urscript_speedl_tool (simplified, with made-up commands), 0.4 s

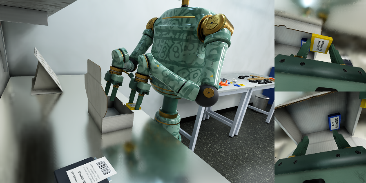R -115 312 792, -20 97 -13, 51 -1 -86, 71. L 16 318 722, -18 98 -10, 50 0 -87, 53. Base. Camera 1353, 3 33 94, 100 -10 0

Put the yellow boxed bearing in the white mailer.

right: speedl(in_tool([0.033, -0.272, -0.014, 0.01, 0.03, -0.05]), a=5)
right: rq_move(52)
left: speedl(in_tool([-0.054, -0.225, 0.016, -0.02, 0.13, 0.01]), a=5)
left: rq_move(145)
set_base([0.000, 0.000, 0.000])
